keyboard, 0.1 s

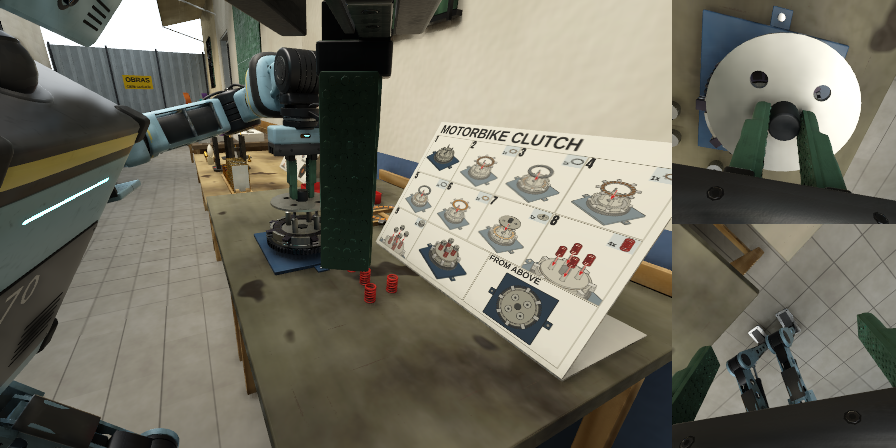R -4 54 60, 0 100 0, -14 0 -99, 110. L -64 165 590, -1 100 0, -91 -1 -42, 23. Base. Camera 307, 0 36 93, 100 -1 0

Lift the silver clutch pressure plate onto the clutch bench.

L> d3 s23 x15
